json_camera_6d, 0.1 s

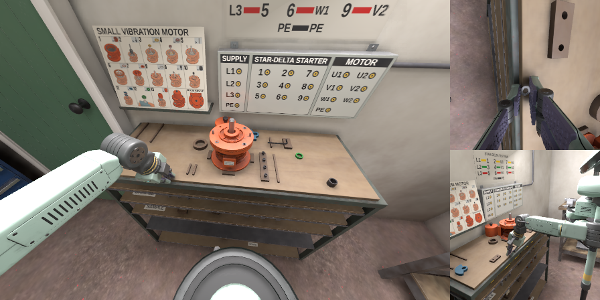R -218 104 567, 4 42 91, 10 -90 41, 13. Base. Head 9 43. Camera 492, 0 -73 -68
{"arm": {"position": [-0.218, 0.104, 0.567], "rotation": [-0.994, -0.077, 0.082, 0.104, -0.904, 0.415], "gripper": 0.013}, "base": [0.000, 0.000, 0.000], "head": [0.153, 0.754]}

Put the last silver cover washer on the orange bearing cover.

{"arm": {"position": [-0.218, 0.106, 0.567], "rotation": [-0.994, -0.076, 0.082, 0.104, -0.902, 0.420], "gripper": 0.000}, "base": [0.000, 0.000, 0.000], "head": [0.152, 0.754]}
